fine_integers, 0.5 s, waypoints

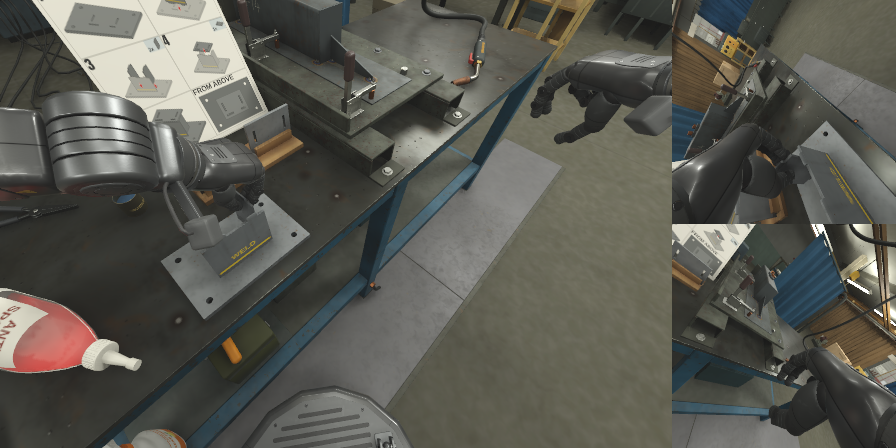R 502 -408 194, 32 -13 -94, 93 24 28, 36, tips 15 21 124, 24 72 125, 6 72 125, -10 40 66, -21 39 59. L 484 81 95, 21 16 -96, -61 79 0, 0, tips 15 -38 124, 23 -53 125, 6 -52 125, -10 -43 56, -22 -42 51. Base. Head -8 42. Camera 179 -22 450, 56 -10 -82, -14 -99 2
50208,-40765,19399,17516,21868,1441,3649,1513,2099,12404,2371,7247,12525,630,7249,12549,-1009,4031,6605,-2096,3891,5938,48357,8107,9513,-9332,27319,1206,0,1547,-3843,12406,2336,-5330,12541,633,-5206,12534,-997,-4304,5566,-2198,-4222,5062,0,0,0,-1405,7347

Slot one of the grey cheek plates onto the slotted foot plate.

50147,-40729,19393,17480,21883,1435,3666,1525,2157,12405,2372,7237,12525,626,7190,12483,-1016,4039,6582,-2059,3890,5936,48247,7563,8881,-8452,27786,1010,13,1635,-5182,11886,2202,-4771,12293,545,-4487,12161,-1010,-4331,5557,-2162,-4221,5055,-8,-4,1,-1406,7343
